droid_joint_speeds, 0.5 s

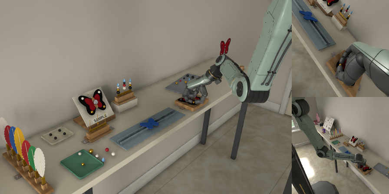R joints 43 11 81 34 -79 -71, 517 -246 23, 0 0 -100, 91 42 0, 1, tips 23 41 128, 25 70 130, 8 53 82, -13 49 72. Torso joints 753. Base. Camera -185 848 694, 62 -65 -45, -71 -70 3

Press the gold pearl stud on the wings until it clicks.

[0.00, 0.00, 0.05, 0.00, -0.04, 0.03, 0.98, -0.002, 0.001, 0.000, -0.001, 0.005, 0.000, 0.000, -0.001, 0.011, 0.000, 0.000, 0.010, 0.000, 0.000, 0.000, 0.000]
